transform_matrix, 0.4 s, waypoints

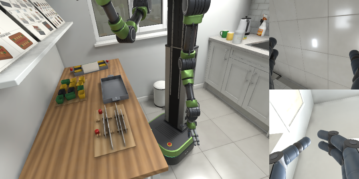R 767 215 1664, 54 78 30, -84 53 13, 12, tips 0 -15 145, 12 14 147, -12 14 147. L 198 385 595, 28 41 -87, -50 -71 -50, 126, tips 0 75 145, 12 -74 147, -12 -74 147. Base. Camera 927 759 1539, -48 -70 -53, -78 62 -10
right matrix: 0.056 -0.837 0.544 0.767 0.327 0.530 0.782 0.215 -0.943 0.134 0.304 1.664; gripper: 0.012; thumb: 0.000 -0.015 0.145; index: 0.012 0.014 0.147; middle: -0.012 0.014 0.147
left matrix: 0.819 -0.498 0.283 0.198 -0.573 -0.710 0.410 0.385 -0.003 -0.498 -0.867 0.595; gripper: 0.126; thumb: 0.000 0.075 0.145; index: 0.012 -0.074 0.147; middle: -0.012 -0.074 0.147
base: 0.000 0.000 0.000

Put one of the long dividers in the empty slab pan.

right matrix: 0.060 -0.838 0.543 0.762 0.329 0.530 0.782 0.213 -0.943 0.132 0.307 1.667; gripper: 0.013; index: 0.012 0.014 0.146; middle: -0.012 0.014 0.146
left matrix: 0.819 -0.497 0.286 0.197 -0.573 -0.709 0.410 0.384 -0.001 -0.500 -0.866 0.595
base: 0.046 0.040 0.000
